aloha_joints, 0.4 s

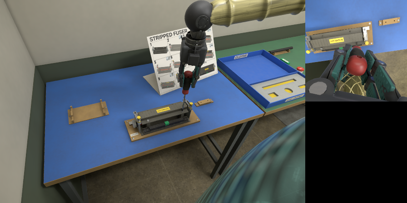R joints 142 72 34 131 -83 -77 -86, 529 -370 240, 0 0 -100, -68 -73 0, 31. Torso joints 703. Base. Camera 174 101 671, 55 -47 -69, -63 -78 3
[2.478, 1.257, 0.601, 2.287, -1.440, -1.350, -1.499, 0.28, 0.703, 0.000, 0.000, 0.000]

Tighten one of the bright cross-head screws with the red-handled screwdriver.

[2.457, 1.271, 0.628, 2.299, -1.457, -1.360, -2.232, 0.19, 0.703, 0.000, 0.000, 0.000]
